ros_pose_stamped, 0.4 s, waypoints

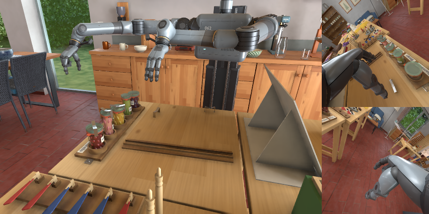R 488 -746 168, 0 0 -100, 100 -9 0, 51, tips 17 0 124, 28 92 125, 6 44 75, -13 40 66. L 505 -209 206, 3 -4 -100, -99 -14 -3, 96, tips 17 13 122, 29 -106 123, 6 -107 125, -18 -107 121. Base. Camera 1310 216 458, -82 -40 -41, -43 90 0
right_pose: {position: {x: 0.4881, y: -0.7464, z: 0.1682}, orientation: {x: -0.737, y: -0.676, z: -0.001, w: 0.002}}
right_gripper: {position: 0.0513}
right_thumb: {thumb_x: 0.0166, thumb_y: 0.0001, thumb_z: 0.1239}
right_index: {index_x: 0.0277, index_y: 0.0917, index_z: 0.1246}
right_middle: {middle_x: 0.0056, middle_y: 0.0440, middle_z: 0.0747}
right_ring: {ring_x: -0.0131, ring_y: 0.0400, ring_z: 0.0663}
left_pose: {position: {x: 0.5048, y: -0.2093, z: 0.2064}, orientation: {x: 0.755, y: -0.656, z: 0.025, w: 0.002}}
left_gripper: {position: 0.0960}
left_thumb: {thumb_x: 0.0169, thumb_y: 0.0127, thumb_z: 0.1220}
left_index: {index_x: 0.0291, index_y: -0.1060, index_z: 0.1235}
left_middle: {middle_x: 0.0056, middle_y: -0.1069, middle_z: 0.1246}
left_ring: {ring_x: -0.0180, ring_y: -0.1070, ring_z: 0.1210}
base: {forward: 0.0000, left: 0.0000, turn_left: 0.000}

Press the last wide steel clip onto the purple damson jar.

right_pose: {position: {x: 0.4882, y: -0.7462, z: 0.1684}, orientation: {x: -0.737, y: -0.676, z: -0.001, w: 0.002}}
right_gripper: {position: 0.0516}
right_thumb: {thumb_x: 0.0166, thumb_y: -0.0001, thumb_z: 0.1239}
right_index: {index_x: 0.0279, index_y: 0.0915, index_z: 0.1246}
right_middle: {middle_x: 0.0056, middle_y: 0.0440, middle_z: 0.0748}
right_ring: {ring_x: -0.0133, ring_y: 0.0404, ring_z: 0.0660}
left_pose: {position: {x: 0.4941, y: -0.1982, z: 0.2009}, orientation: {x: 0.781, y: -0.625, z: 0.000, w: -0.001}}
left_thumb: {thumb_x: 0.0168, thumb_y: 0.0126, thumb_z: 0.1220}
base: {forward: 0.0001, left: 0.0000, turn_left: 0.000}
